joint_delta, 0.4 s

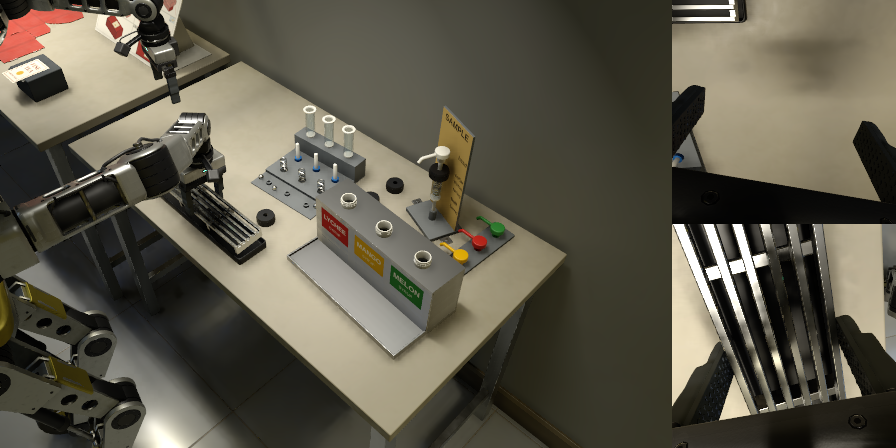R joints 91 -7 -118 57 -71 71 -44, 480 42 62, -7 -4 -100, -97 -23 8, 74. L joints 118 43 -122 82 112 -82 32, 510 280 240, 0 0 -100, 0 100 0, 110. Torso joints 407. Base. Camera 209 -1016 1062, 36 60 -72, 86 -52 0

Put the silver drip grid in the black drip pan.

R476477501440510525467492 L500500500501500500500500
